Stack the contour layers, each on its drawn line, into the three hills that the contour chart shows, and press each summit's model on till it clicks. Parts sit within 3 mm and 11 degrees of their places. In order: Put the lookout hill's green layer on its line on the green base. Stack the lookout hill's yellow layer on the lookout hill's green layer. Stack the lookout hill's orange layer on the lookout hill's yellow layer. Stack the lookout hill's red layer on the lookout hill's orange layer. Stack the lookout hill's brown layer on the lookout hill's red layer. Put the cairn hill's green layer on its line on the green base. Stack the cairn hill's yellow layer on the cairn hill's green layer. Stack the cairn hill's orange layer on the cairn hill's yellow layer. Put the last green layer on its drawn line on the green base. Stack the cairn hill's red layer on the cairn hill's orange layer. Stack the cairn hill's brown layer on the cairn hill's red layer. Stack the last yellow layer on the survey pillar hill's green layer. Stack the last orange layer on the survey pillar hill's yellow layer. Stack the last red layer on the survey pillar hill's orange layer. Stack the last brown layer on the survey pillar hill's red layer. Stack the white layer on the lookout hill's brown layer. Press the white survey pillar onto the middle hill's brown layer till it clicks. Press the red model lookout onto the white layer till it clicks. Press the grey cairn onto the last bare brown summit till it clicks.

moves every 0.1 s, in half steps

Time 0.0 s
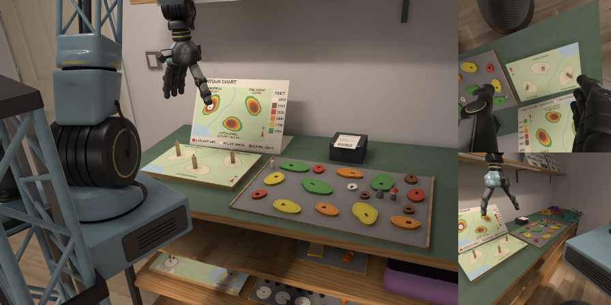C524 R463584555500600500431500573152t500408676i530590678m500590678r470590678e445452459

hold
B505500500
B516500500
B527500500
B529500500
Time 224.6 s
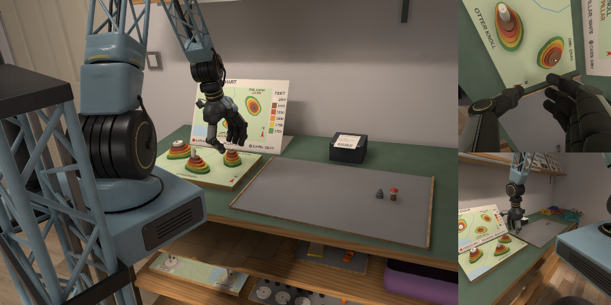C524 R494627548514598514571480567039t500468676i530530678m500530678r470530678e455462484

R639500437494506503500e555504493
R636500440496504504500e551508498
R632500442497504503500e551510501
R629500445497504503500e562512494
R631500443494504503500
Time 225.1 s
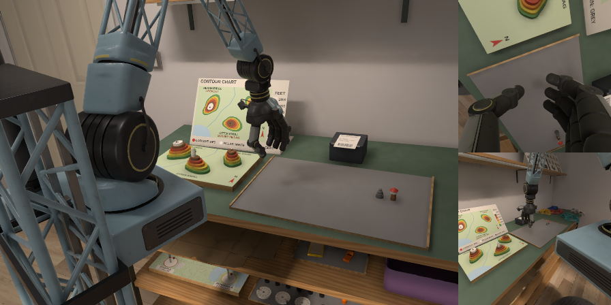C524 R528628533511599511575485565039t500468676i530530678m500530678r470530678e470464482

R635500442496504504500
R636500440496504504500
R637500439497504503500
R637500439496504502500
R636500440499504501500
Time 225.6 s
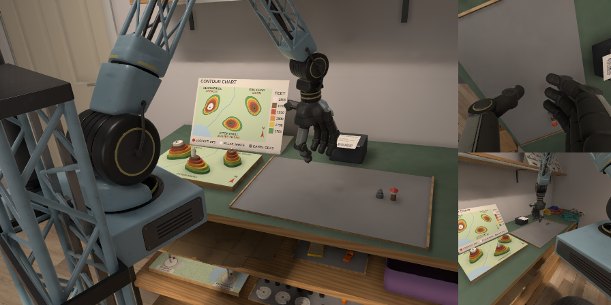C524 R563628518508599507577490563039t500468676i530530678m500530678r470530678e491469477

R636500440499504501500
R637502439499504501500
R636516440499504501500
R636532440499506501500
R629552442e589572495
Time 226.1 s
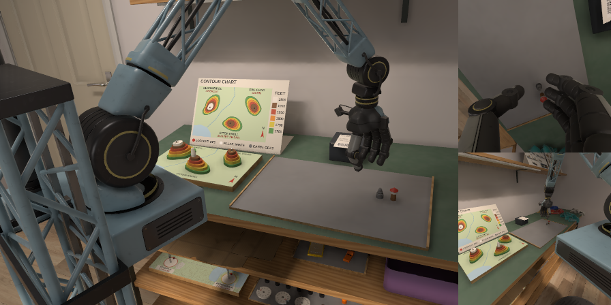C524 R597632503505600505580493560039t500468676i530530678m500530678r470530678e513480472

R618562448499504499500e585576496
R586556462e566564493
R556538475500502497500e545542492
R526518489e520520496
R510504498e506504500
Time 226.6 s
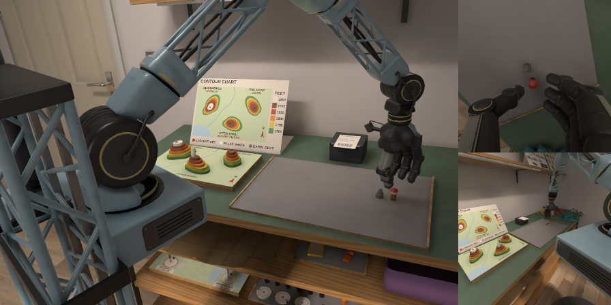C524 R614642496506600504581493558039t500468676i530530678m500530678r470530678e528494471

Re499500501
R499500499
hold
hold
R500512500t500502500i500499500m500499500r500499500
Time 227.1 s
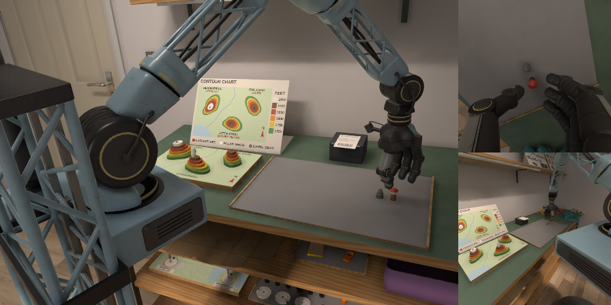C524 R614642496506600504581492558039t500468676i530530678m500530678r470530678e528494471

R499526499t500504500i500496500m500496500r500496500
R499542499t500505499i500498500m500498500r500498500
R499546499t500502500i500500501
R500542500t500501500i500498500m500498500r500498500
R500536500t500505498m500497499r500497499
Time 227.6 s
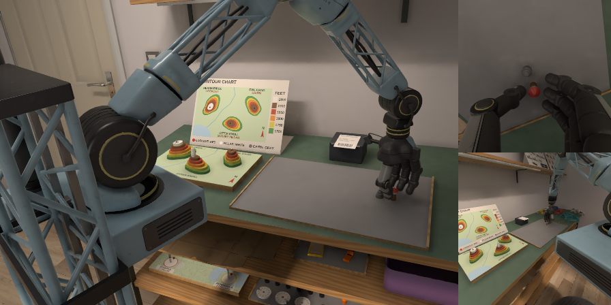C524 R614652495506600504581493558032t500471676i530528678m500527678r470527678e532499472

R499524501t500501500i500498500m500499500r500499500
R499514501i500499500
Rt500498501
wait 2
Rt500502500i500498500m500499500r500499500
Rt500505500i500495500m500495500r500495500
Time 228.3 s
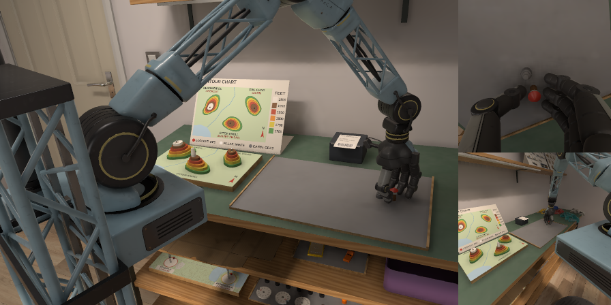C524 R614655496506600504581492558031t500472676i530526678m500526678r470526678e533501472

hold
Rt500505500i500495500m500495500r500495500
Rt500505500i500495500m500495500r500495500
Rt500505500i500495500m500495500r500495500
Rt500505500i500495500m500495500r500495500
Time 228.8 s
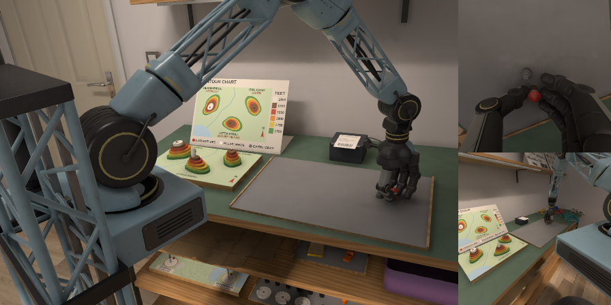C524 R614655496506600504581492558016t500479676i530519678m500519678r470519678e533501472

Rt500505500i500495500m500495500r500495500
Rt500505500i500495500m500495500r500495500
Rt500499500i500495500m500501500r500495500
Rt500499500i500495500m500501500r500495500
Ri500495500r500495500
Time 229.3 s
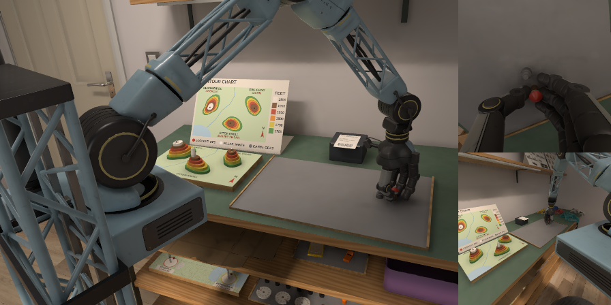C524 R614655496506600504581492558013t500481676i530512678m500518679r470512678e533501472

Ri500495500r500495500
Rt500505498i500499499m500497499r500499499
Rt500512496i500496498m500493498r500496498
Rt500518493i500494497m500489497r500494497
Rt500517493i500493497m500488496r500493497
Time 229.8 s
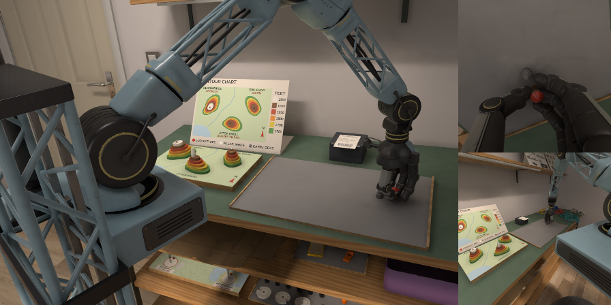C524 R614655496506600504581492558009t500486675i530506677m500518679r470506676e533501472

Rt500514494m500486495
Ri500497499m500484494
Rm500483494
Rr500499500
Ri500499500
R499490499
R499474499
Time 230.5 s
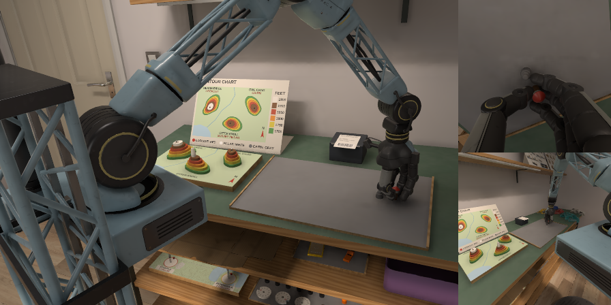C524 R614654496506600504581492558008t500488675i530500675m500519679r470501674e533501472

R493448505
R481420512
R456400527
R423396543500500500500
R395416561501500499500t500512495m500482493
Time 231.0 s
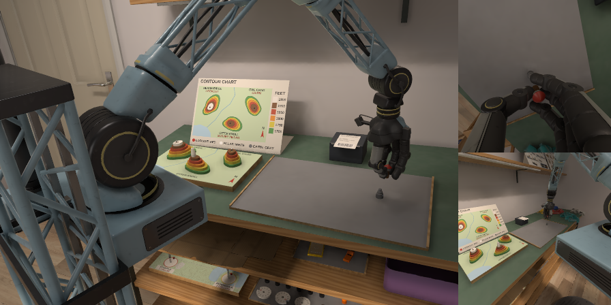C524 R605635501507600505581492558008t500488675i530500675m500519679r470501674e520486472

R379446570
R370474576e409452534
R369490578500500500500e415464539
R368498579e417470538
R369500575501500499500e418474533
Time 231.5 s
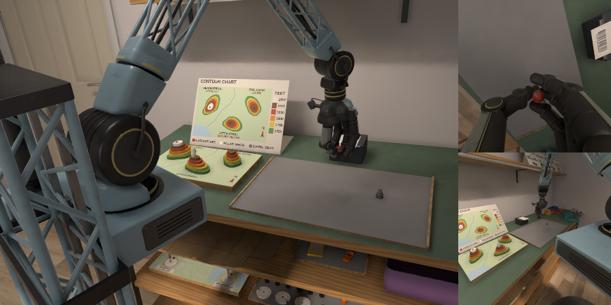C524 R573627519509599506581489558008t500488675i530500675m500519679r470501674e498474479

R369500575
R369498578503500500500
R369500578501500499500
R369500575501500499500
R369500575503500497500
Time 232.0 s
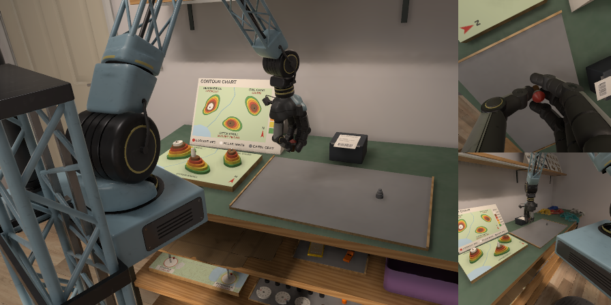C524 R540627538510599507581487558008t500488675i530500675m500519679r470501674e477469487

R372500575
R374500572503500497500
R376500573503498497500
R374498572503498497500
R374500572e404510528
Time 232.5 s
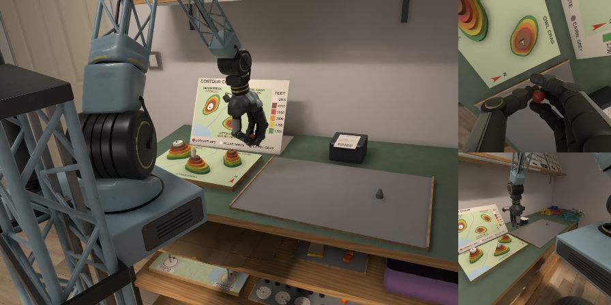C524 R508627557513599510580484558008t500488675i530500675m500519679r470501674e455469493

R376500573501500499500e402514527
R372500575503500497500m500481493r500499500e405518524
R370498577
R370500576
R369502575501500499500
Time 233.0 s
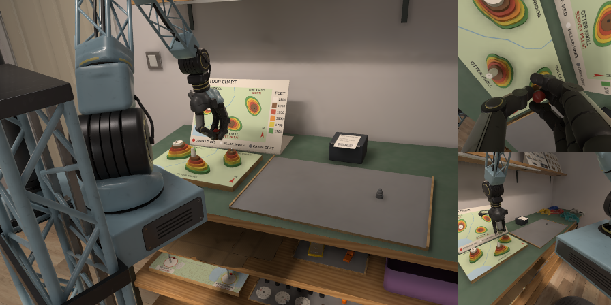C524 R475627576515598511580482557008t500488675i530500675m500519679r470500674e431473499

R370500576
R370498574
R380500572501500499500
R395502561t500511496i500499500m500480492
R425506543
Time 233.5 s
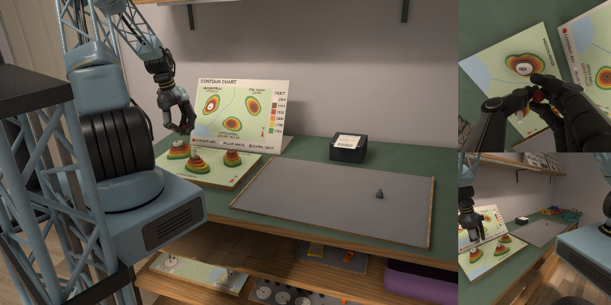C524 R444627594516598511580480557008t500487675i530500675m500519679r470500674e411482504

R456508525
R482506511
R494502503
hold
hold
